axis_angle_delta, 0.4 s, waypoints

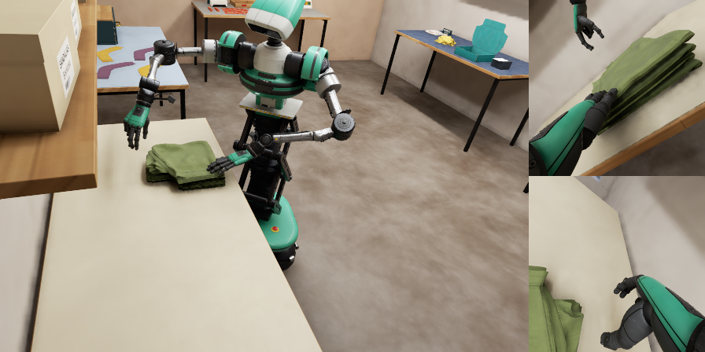R 616 -328 983, 2 -10 -99, 99 14 0, 72, tips 15 3 124, 24 90 126, 6 90 126, -10 40 66, -21 39 60. L 434 -17 811, 19 -18 -96, -64 72 -26, 30, tips 56 -104 74, 27 -144 96, 4 -155 98, -18 -146 96, -40 -123 86. Base. Camera 1709 512 1748, -80 -23 -56, -34 94 9

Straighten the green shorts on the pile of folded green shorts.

right position: 0.1 0.0 0.0; rotation: 0.09 0.40 0.91 0.1; gripper: 7.2; thumb: 0.0 0.0 0.0; index: 0.0 0.0 0.0; ring: 0.0 0.0 0.0; little: 0.1 0.0 -0.1
left position: 0.2 0.4 -0.5; rotation: 0.64 0.76 0.08 1.7; gripper: 2.7; thumb: 0.0 0.0 0.0; index: 0.0 0.2 0.2; middle: -0.1 0.6 0.8; ring: -0.1 0.4 0.5; little: 0.0 0.0 0.0
base: 0.0 0.0 0.0
